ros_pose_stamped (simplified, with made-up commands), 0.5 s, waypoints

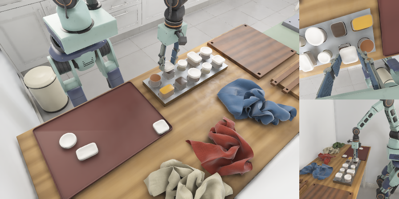R 412 216 103, -1 -1 -100, -3 -100 1, 51. Base. Camera 868 -256 669, -48 40 -78, 62 79 2
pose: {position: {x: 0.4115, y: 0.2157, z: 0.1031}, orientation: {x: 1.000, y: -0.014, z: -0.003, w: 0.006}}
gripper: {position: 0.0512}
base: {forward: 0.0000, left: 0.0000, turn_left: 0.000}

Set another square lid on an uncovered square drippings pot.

pose: {position: {x: 0.4135, y: 0.2311, z: 0.0910}, orientation: {x: 1.000, y: -0.016, z: -0.002, w: 0.001}}
gripper: {position: 0.0416}
